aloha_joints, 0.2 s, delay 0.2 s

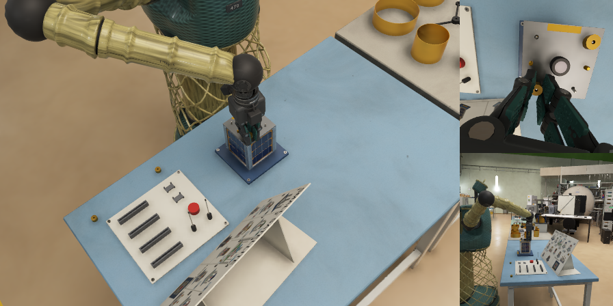R joints 132 46 48 116 -67 -71 -123, 658 -215 1044, -1 0 -100, 3 100 0, 13. Torso joints 636. Base. Camera 1339 -562 2056, -53 22 -82, 49 87 -8
[2.298, 0.797, 0.844, 2.017, -1.175, -1.238, -2.142, 0.12, 0.636, 0.000, 0.000, 0.000]

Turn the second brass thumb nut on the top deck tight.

[2.349, 0.762, 0.775, 2.020, -1.142, -1.192, -1.626, 0.00, 0.635, 0.000, 0.000, 0.000]
